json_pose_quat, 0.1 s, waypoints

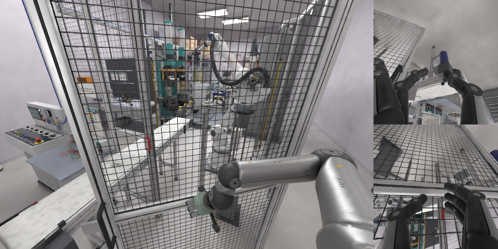R 487 -284 1105, 57 0 -82, 0 100 0, 35, tips 0 -27 145, 23 26 146, 0 26 146, -23 25 147. L 452 251 1080, 34 0 -94, 0 100 0, 30, tips 0 25 145, 23 -101 131, 0 -23 147, -23 -99 132. Base. Head -28 22. Camera 137 -44 1669, 82 -44 -38, -47 -88 0
{"right": {"position": [0.487, -0.284, 1.105], "rotation": [0.298, -0.001, 0.955, 0.000], "gripper": 0.035, "thumb": [0.000, -0.027, 0.145], "index": [0.023, 0.026, 0.146], "middle": [0.000, 0.026, 0.146], "ring": [-0.023, 0.025, 0.147]}, "left": {"position": [0.452, 0.251, 1.080], "rotation": [0.170, -0.001, 0.985, 0.001], "gripper": 0.030, "thumb": [0.000, 0.025, 0.145], "index": [0.023, -0.101, 0.131], "middle": [0.000, -0.023, 0.147], "ring": [-0.023, -0.099, 0.132]}, "base": [0.000, 0.000, 0.000], "head": [-0.490, 0.386]}

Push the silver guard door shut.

{"right": {"position": [0.490, -0.284, 1.095], "rotation": [0.299, -0.002, 0.954, 0.000], "thumb": [0.000, -0.028, 0.145], "index": [0.023, 0.026, 0.147], "middle": [0.000, 0.025, 0.146], "ring": [-0.023, 0.026, 0.147]}, "left": {"position": [0.451, 0.252, 1.081], "rotation": [0.171, -0.005, 0.985, 0.001], "index": [0.023, -0.103, 0.129], "middle": [0.000, -0.022, 0.146], "ring": [-0.023, -0.103, 0.128]}, "base": [0.001, 0.000, 0.001]}
